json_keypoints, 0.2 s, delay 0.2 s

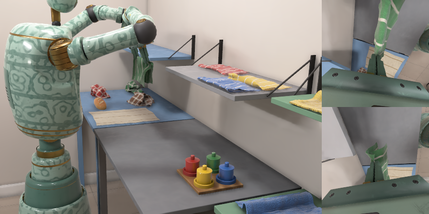R 448 -77 1170, 31 0 -95, -95 5 -31, 2. L 457 92 1170, 32 -2 -95, -95 4 -32, 2. Base. Camera -147 -1678 1408, 37 89 -26, 92 -38 1
{"right": {"points": [411.1, -76.7, 1284.1, 458.2, -77.8, 1173.2, 437.5, -76.7, 1166.6]}, "left": {"points": [418.5, 93.9, 1283.5, 446.3, 92.0, 1166.2, 466.9, 91.1, 1173.1]}, "base": [0.0, 0.0, 0.000]}

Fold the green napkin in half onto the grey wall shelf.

{"right": {"points": [413.1, -76.6, 1319.8, 458.3, -77.7, 1208.2, 439.2, -76.7, 1202.3]}, "left": {"points": [419.5, 94.1, 1319.0, 448.1, 92.0, 1202.1, 467.0, 91.3, 1208.4]}, "base": [0.0, 0.1, 0.000]}
